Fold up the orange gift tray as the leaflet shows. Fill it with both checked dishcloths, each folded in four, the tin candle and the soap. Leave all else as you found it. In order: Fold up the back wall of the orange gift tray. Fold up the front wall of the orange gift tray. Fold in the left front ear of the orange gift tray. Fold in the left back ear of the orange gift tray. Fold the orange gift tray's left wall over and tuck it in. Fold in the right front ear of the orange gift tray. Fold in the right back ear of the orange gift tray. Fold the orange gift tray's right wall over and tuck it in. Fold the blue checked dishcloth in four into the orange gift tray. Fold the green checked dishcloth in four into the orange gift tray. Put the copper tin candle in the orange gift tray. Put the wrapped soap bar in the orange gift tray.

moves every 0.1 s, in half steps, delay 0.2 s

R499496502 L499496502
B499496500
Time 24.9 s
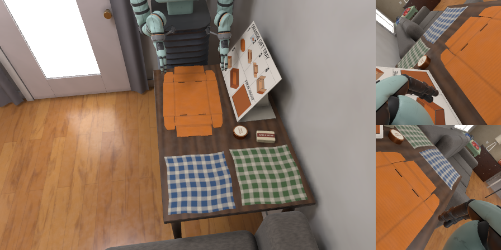C553 R469728517500600500512500401080t513490603i518589604m503590605e442727595 L542736531500600500488500599081t513510603i518411604m503410605e550728617

B496485500
B492472500
B489460500
B487450499
B485444499
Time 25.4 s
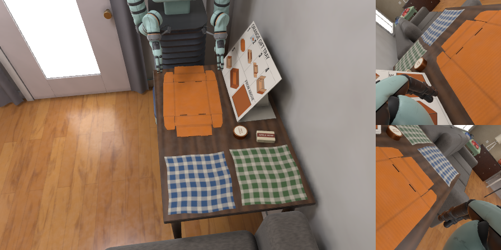C553 R461728518499600500512500401080t513490603i518589604m503590605e436727596 L534737532499600500488500599081t513510603i518411604m503410605e544728617

B485444500
B486447500
B488454499
B491465499
B494478500
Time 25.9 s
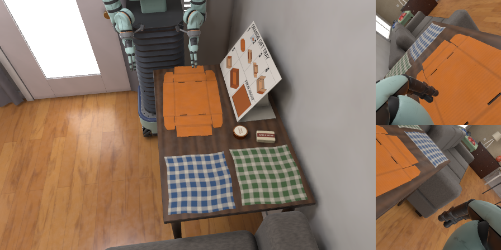C553 R431728523500600500512500401080t513490603i518589604m503590605e406727600 L504736536500600500488500599081t513510603i518411604m503410605e514728622

B497489502
B500492513
B501486530
B501479543
R487500500 B501477545
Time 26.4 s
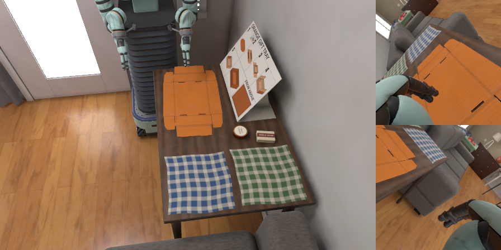C553 R422727524500600500513500401080t513490603i518589604m503590605e395727600 L495736538500600500487500599081t513510603i518411604m503410605e502728624

B500481537
B500490519
B500497506
B500499502
B500499503
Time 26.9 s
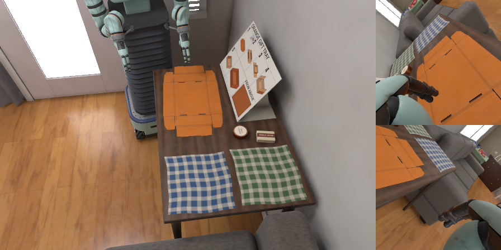C553 R424728520501600500526500403080t513490603i518589604m503590605e388727593 L494736544501600500474500596081t513510603i518411604m503410605e492728630

B500498504
B500497506
B500496507
B500495509
B500495510
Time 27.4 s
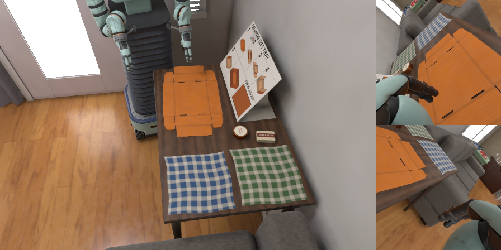C553 R426728520500600500528500404080t513490603i518589604m503590605e388727592 L496736545500600500472500596081t513510603i518411604m503410605e491728631

B500494511
B500493513
B501493514
B501493515
B500492515
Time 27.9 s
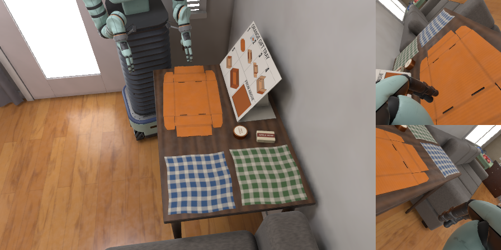C553 R428728519500600500532500405080t513490603i518589604m503590605e386727589 L496736547500600500468500595081t513510603i518411604m503410605e487728632

B500492516
B500492517
B500491517
B500491517
B500491517
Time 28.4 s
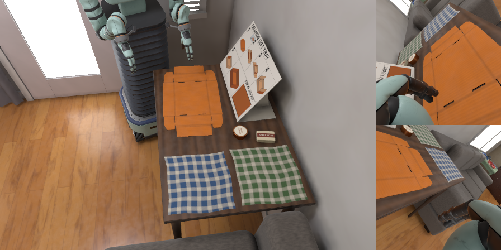C553 R430728517500600500538500407080t513490603i518589604m503590605e384727586 L496736550500600500462500593081t513510603i518411604m503410605e483728635

B500491517
L499498502 B500491518
B500491517
B500491516
B500492516
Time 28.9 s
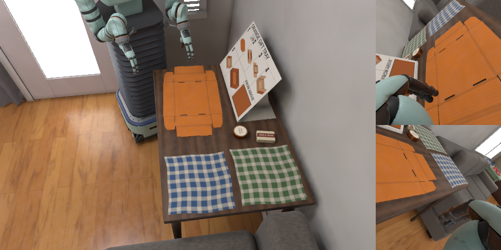C553 R432728516500600500544500410080t513490603i518589604m503590605e382727581 L496736553500600500456500590081t513510603i518411604m503410605e477728637

B500492516
B500492515
B500493514
B500494513
B501494512
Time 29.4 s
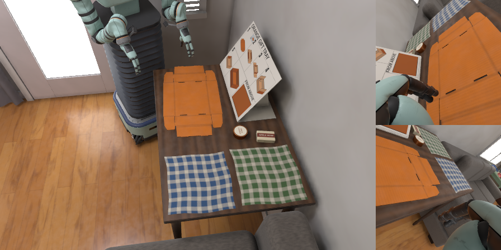C553 R434728515500600500549500413080t513490603i518589604m503590605e380727577 L496736556500600500451500587081t513510603i518411604m503410605e471728638

B501494510
B500495509
B500496508
B500497507
B500497505
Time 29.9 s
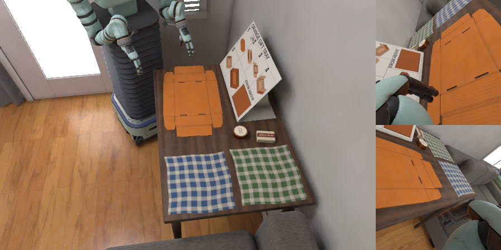C553 R435728514500600500553500415080t513490603i518589604m503590605e379727574 L496736557500600500447500585081t513510603i518411604m503410605e468728639

B500498504
hold
hold
hold
hold
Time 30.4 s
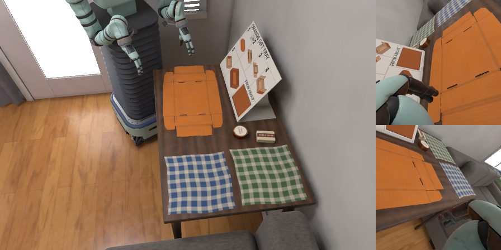C553 R436728514500600500554500416080t513490603i518589604m503590605e378727572 L496736558500600500446500584081t513510603i518411604m503410605e466728639

hold
hold
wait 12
B500498500
B501491500
B501479500
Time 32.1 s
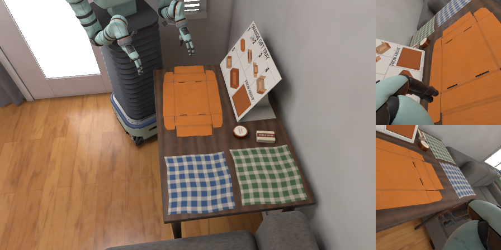C553 R436728514500600500554500416080t513490603i518589604m503590605e378727572 L496736558500600500446500584081t513510603i518411604m503410605e466728639

B502466500
B503456500
B504447500
B504441500
B504439500
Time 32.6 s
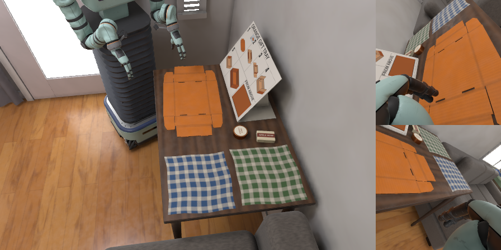C553 R422728504500600500554500416080t513490603i518589604m503590605e367727564 L482736548500600500446500584081t513510603i518411604m503410605e455728631

B504440500
B504444501
B503451501
B503460500
B502471500
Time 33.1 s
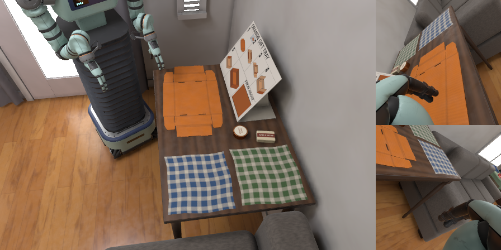C553 R396728485500600500554500416080t513490603i518589604m503590605e341727545 L456736529500600500446500584081t513510603i518411604m503410605e429728612

B501484500
B501494502
B503496508
B506493516
B510488525
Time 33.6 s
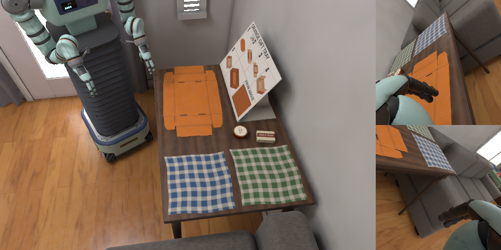C553 R388728478500600500554500416080t513490603i518589604m503590605e331727537 L447736523500600500446500584081t513510603i518411604m503410605e418728604

B513483534
B516479543
B519476550
B522473556
B524470563
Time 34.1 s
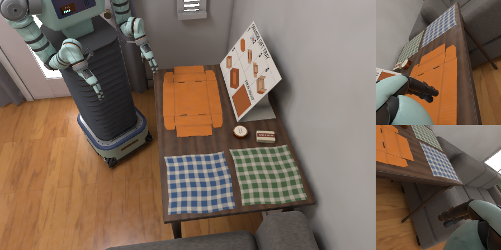C553 R395728473500600500563500422080t513490603i518589604m503590605e332727524 L450736523500600500437500578081t513510603i518411604m503410605e412728600

B526468568
B528466572
B530464576
B532462579
B532461580
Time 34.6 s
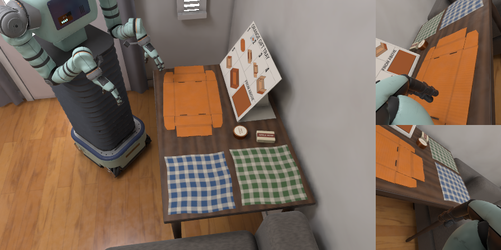C553 R417728463500600500582500442080t513490603i518589604m503590605e340727498 L455736526500600500418500558081t513510603i518411604m503410605e399728591

B532461581
B532462581
B531463579
B530463577
B529465574
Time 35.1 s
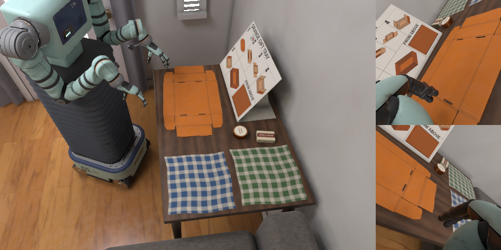C553 R443728458500600500595500470080t513490603i518589604m503590605e359727468 L460736530500600500405500530081t513510603i518411604m503410605e387728575

B528467570
B525469564
B522471558
B520475552
B517479545
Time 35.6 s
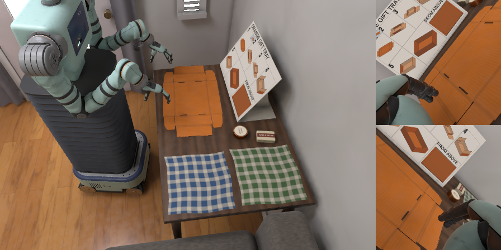C553 R466728460500600500600500496080t513490603i518589604m503590605e383727448 L464736534500600500400500504081t513510603i518411604m503410605e381728558

B514482536
B511486528
B507490520
B504494511
B505498503
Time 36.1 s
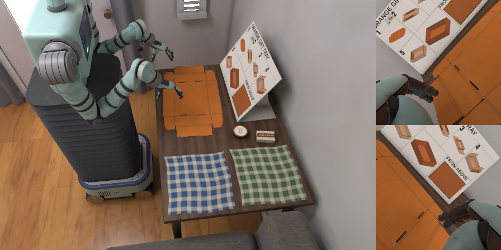C553 R478728464500600500599500511080t513490603i518589604m503590605e399727439 L465736537500600500401500489081t513510603i518411604m503410605e379728548

B515500500
B530501500
B539501501
B538500501
B527500500
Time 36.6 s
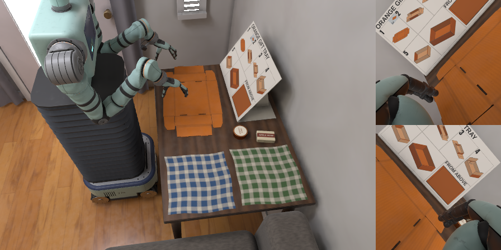C553 R486727466501600500599499512080t513490603i518589604m503590605e408727439 L472736539501600500401501488081t513510603i518411604m503410605e386728547

hold
hold
hold
hold
hold
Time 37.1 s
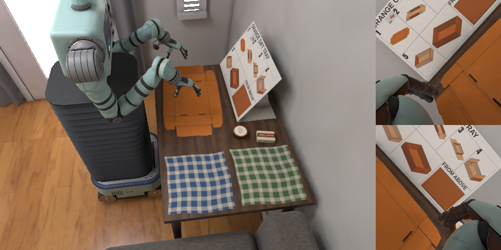C553 R496727467500600500599500512080t513490603i518589604m503590605e418727441 L482736540500600500401500488081t513510603i518411604m503410605e396728549

hold
hold
hold
hold
hold
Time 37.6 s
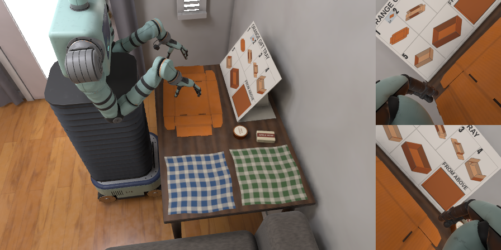C553 R497728467499600500599501512080t513490603i518589604m503590605e419727441 L484737540499600500401499488081t513510603i518411604m503410605e397728549

hold
Ri499500500m500492500
Ri497500500m500471494
Ri496500500m501453476
Ri496500500m502457464
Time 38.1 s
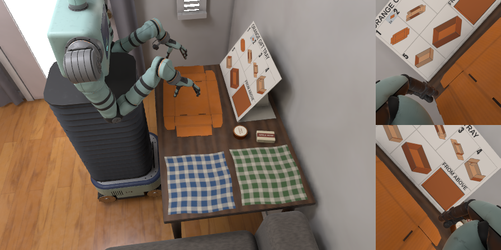C553 R497728467500600500599500512080t513490603i517589604m503585605e419727441 L483736540500600500401500488081t513510603i518411604m503410605e397728549

Rm502475466
hold
hold
Rm500500495
R497498501t500501500i500501500 L499498497500502500500m500501500
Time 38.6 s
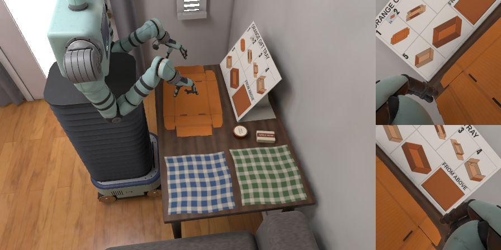C553 R497728467500600500599500512060t513490603i513588604m505537566e419727441 L483736540500600500401500488081t513510603i518411604m503410605e397728549

R492504503e496502485 L503502493500508500500t500499500i500501500e504500520
R488510503t500502501i500499501e493504472 L505506489500514500500e506498538
R485512504501500498500e492504470 L507508485500518500500t500493502i500505501m500503500e511496552
R484514506501502498500t500503501i500497501e489504471 L508510484500520500500t500491502i500506502m500504500e514494555
R483516508501502498500e489504471 L508512484498522499500t500494502i500504502
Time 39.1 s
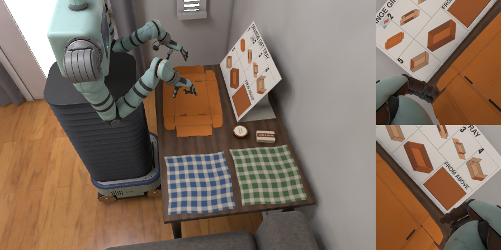C553 R495730468500600500599500512059t513491604i513588604m505537562e419727438 L484738539500600500400500495081t513509603i518412604m503411605e398728553

R481518507t500503501i500498501e491502467 L509512485498524499500t500499500i500501500
R481518507501500498500t500509502i500493502m500500499e496502461 L510512483500526500500t500503499i500499499
R481518507501502498500t500504500i500498500m500499500e501500456 L509512480500526500500t500502499i500499499m500502500
R481520507501502498500t500505501i500496501e503500455 L510512478498526499500t500498500
R481522507t500496499i500504499e505498456 L512514479498526499500t499500500i500494498m500501500
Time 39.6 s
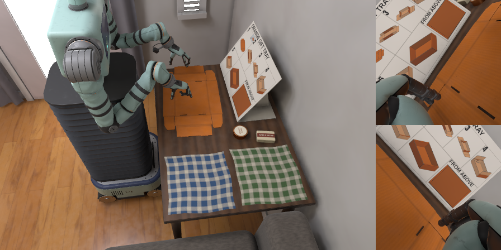C553 R491735470502600500599498511052t513495605i513583606m505537562e416728429 L487742535500600501401499515074t513504605i518419607m503415605e402726564

R479522508501500498500t500500498i500499497e506496459 L512514479498528499500t500499500i500498499m500502500
R479522508t500501496i500499498e503496464 L510514478500530500500t500498500i500498499m500503500
R479522508501502498500t500503496i500498497e496496476 L510516478500530500500i500499499m500503500
R478522510t500504494i500497494e489498486 L512516479498528499500t500497500i500498499m500504500
R478522510501502498500t500504494i500496494 L512514479498528499500i500497498
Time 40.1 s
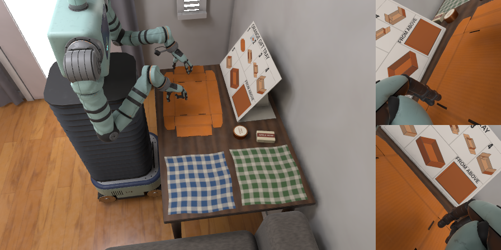C553 R486742472504600500599496510046t513499603i513579605m505536562e417728417 L490747528500600501410499543071t513502605i517420607m504418605e407724569

R479522508t500505494i500496494 L512514479500528500500i500497499m500501500
R479522508t499504495i499497495 L513516477500528500500t500491501i500499500m500503500
R478522510501500498500t500507499i500494500m500500499 L511516476498530499500t500498500i500495498m500503500
R479522508501502498500t500502497i500498497m500501500 L510514478498528499500t500498499i500500498m500503500
R479520508501502498500t500503496i500496495 L511512481500526500500t500500499i500504498m500503500
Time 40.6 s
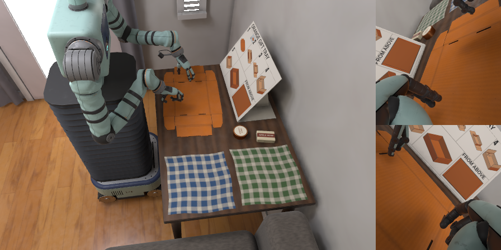C553 R480749475505600500600495508036t513506595i513573596m505536562e414727414 L494752522500600500425500566063t513497605i517421607m504422605e415722573

R481520509 L511512481500526500500
R481520507501502498500t500503497i500497497 L509514480500526500500t500498500i500499500
R481518507t500502499i500499500 L510512483500524500500t500487500i500502501m500506500
R481516507501500498500t500499500i500499500e497498492 L510510483498524499500t500497500i501504500m500503500
R483516508501500498500t500503500i500497500 L508510484498522499500i501501499
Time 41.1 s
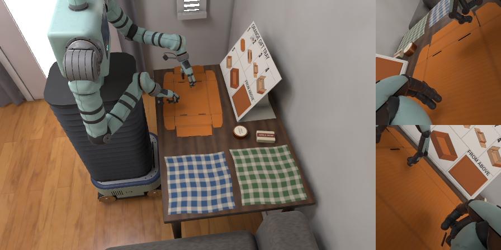C553 R475755477507600501600493506029t513511591i513568592m505537562e410727413 L498757517500600500444500583059t513495604i517423606m504426605e423719573

R487516505t500506499i501494498m500500499 L508510484500520500500t500503500i500500499m500501500
R487514505501502498500t500501500i500499500m500499500 L507508485500518500500i500502500m499500500
R488510503t500502500i500498500 L505506489500514500500i500504500m500501500
R492504503t501507498i501493498m500500499 L503502495
Rt500501500i500499500m500501500 L499498497500502500500
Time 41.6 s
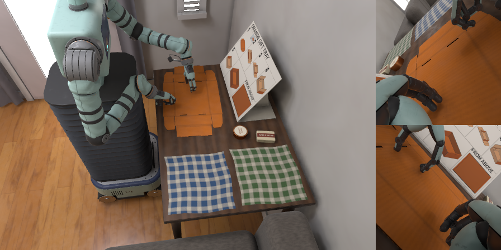C553 R471760479509600501599491505024t513514591i513564591m505537562e408727412 L500760513500600500461500592052t513492605i518427605m503429605e430717572

Rt500499500m500500501
Rt500497501m500500501
R498498499
hold
R498496499
L498496499
R498496499
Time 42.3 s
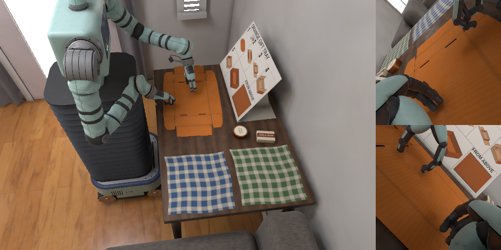C553 R471761479509600501599491505022t513515591i513563591m505537563e408727412 L501761512500600500463500593050t513492605i518429605m504430605e432717571

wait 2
R498498499
L498502499
L498510499
L498514499
L498516499
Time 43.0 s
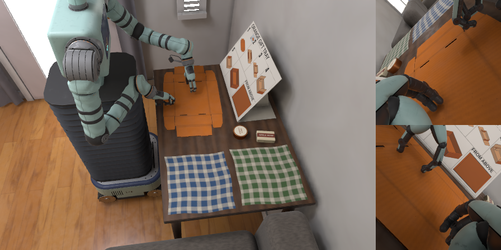C553 R471760479509600501599491505022t513515591i513563591m505537563e408727412 L501761512500600500463500593050t513492605i518429605m504430605e432717571

L497514501
Lm500499500
L497512501t500499500
L497510501m500499501
hold
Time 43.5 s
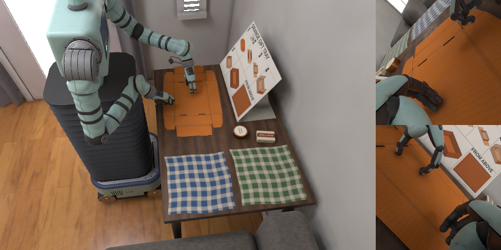C553 R470760479509600501599491505022t513515591i513563591m505537563e408726412 L501763512500600500463500593051t513493604i518429605m503430605e432717570

L497508501m500498501
Lt500498500
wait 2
R500502500
R501510498 L497506501m500498501
R503512499
